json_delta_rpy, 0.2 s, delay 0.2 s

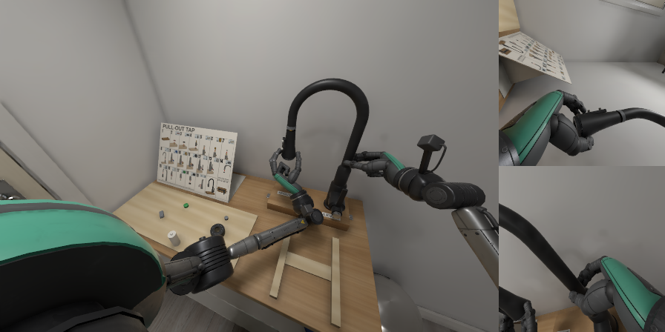R 629 22 1032, 15 90 -40, 99 -16 2, 19, tips 25 31 123, 22 65 125, 8 64 124, -10 43 56, -22 42 51. L 594 210 1030, 71 15 69, 21 -98 0, 46, tips 14 -15 124, 23 -76 125, 5 -76 125, -10 -43 56, -22 -42 51. Base. Head 32 31. Camera 119 47 1340, 67 46 -59, 53 -84 -5

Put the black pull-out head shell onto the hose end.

{"right": {"grip": 0.04}, "left": {"grip": 0.68, "thumb": {"thumb_x": 0.5, "thumb_y": 0.8, "thumb_z": 0.1}, "index": {"index_x": 0.1, "index_y": -2.7, "index_z": 0.0}, "middle": {"middle_x": 0.5, "middle_y": -2.5, "middle_z": 0.0}, "ring": {"ring_x": 0.0, "ring_y": 0.7, "ring_z": 2.6}, "little": {"little_x": 0.4, "little_y": 1.6, "little_z": 4.2}}}
